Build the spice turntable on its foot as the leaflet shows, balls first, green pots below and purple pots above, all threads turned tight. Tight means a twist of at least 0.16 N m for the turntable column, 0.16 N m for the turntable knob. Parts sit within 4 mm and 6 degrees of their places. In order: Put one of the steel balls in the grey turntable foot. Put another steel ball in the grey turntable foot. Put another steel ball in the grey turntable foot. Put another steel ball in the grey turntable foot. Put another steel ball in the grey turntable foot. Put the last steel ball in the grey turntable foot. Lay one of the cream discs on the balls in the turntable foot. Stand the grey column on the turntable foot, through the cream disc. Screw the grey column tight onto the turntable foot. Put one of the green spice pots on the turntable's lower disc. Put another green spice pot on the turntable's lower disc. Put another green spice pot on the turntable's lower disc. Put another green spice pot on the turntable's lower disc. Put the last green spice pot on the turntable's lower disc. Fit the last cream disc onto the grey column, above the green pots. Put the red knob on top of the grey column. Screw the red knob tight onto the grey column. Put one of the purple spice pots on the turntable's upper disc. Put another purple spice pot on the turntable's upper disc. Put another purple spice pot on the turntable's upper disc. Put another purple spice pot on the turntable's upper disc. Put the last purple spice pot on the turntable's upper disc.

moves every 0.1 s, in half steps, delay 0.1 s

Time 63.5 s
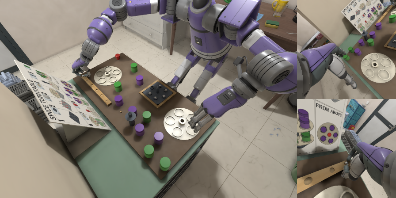C553 R398658416499600500401499513009t517530606i518564607m507543574r490541566e456590479 L548614314499600500593501536096t515512623i521394624m504394625r487393622e631599349

Rt500505500i500496500
hold
Ri500501501
Rt501498500i500501500
Rt501500499i500498499m500500498r500500498
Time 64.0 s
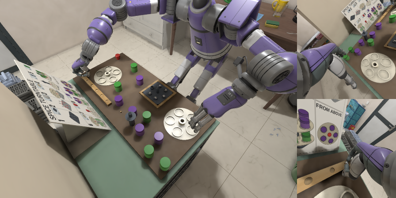C553 R398658416499600500401499513003t517534606i518561607m507543574r490541566e456590479 L548614314499600500593501536096t515512623i521394624m504394625r487393622e631599349

Rt501500499m500500497r500500497
Rt500502500i500497500m500500497
Rm500500497r500500497
Rt500503500i500498500m500500497r500500497
Ri500497500m500500497
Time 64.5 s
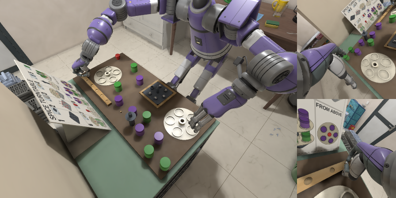C553 R398658416499600500401499513002t518534605i518559606m507543571r490541563e456590479 L548614314499600500593501536096t515512623i521394624m504394625r487393622e631599349

Rm500500497r500500497
Rm500500497
R500502500t500503499m500500497r500501497
R503486500
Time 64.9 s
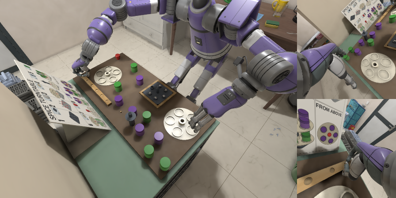C553 R398658416499600500401499513002t517534606i518559607m507544567r490541559e456590479 L548614314499600500593501536096t515512623i521394624m504394625r487393622e631599349

R507466498501498499500
R521446495501494499500t501504499i501496499m500501499r500501499
R539440490500488500500
R560448485500484500500e500462530
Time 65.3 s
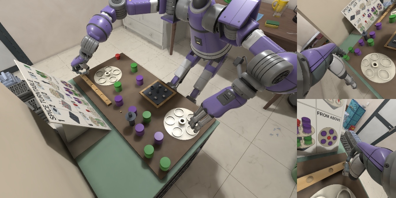C553 R400652416500600500401500511001t517535606i518559608m507544565r490542557e456587480 L548614314500600500593500536096t515512623i521394624m504394625r487393622e631599349

R574466482501482499500
R581484480501482499500
R586494478500480497500
R586498479500480497500
